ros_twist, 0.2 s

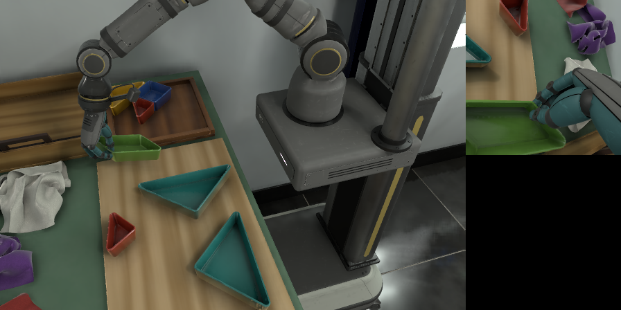R 556 -1 864, -25 -23 -94, 70 63 -34, 0, tips 13 33 105, 20 46 105, 5 45 105. Base. Camera 473 723 1486, -20 -70 -69, -96 28 0

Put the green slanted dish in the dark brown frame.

twist: {linear: {x: -0.028, y: -0.032, z: 0.057}, angular: {x: 0.01, y: 0.03, z: 0.48}}
gripper: {position: 0.000}
thumb: {thumb_x: 0.000, thumb_y: 0.000, thumb_z: 0.000}
index: {index_x: 0.000, index_y: 0.000, index_z: 0.000}
middle: {middle_x: 0.000, middle_y: 0.000, middle_z: 0.000}
cmd_vel: {linear: {x: 0.000, y: 0.000}, angular: {z: 0.00}}
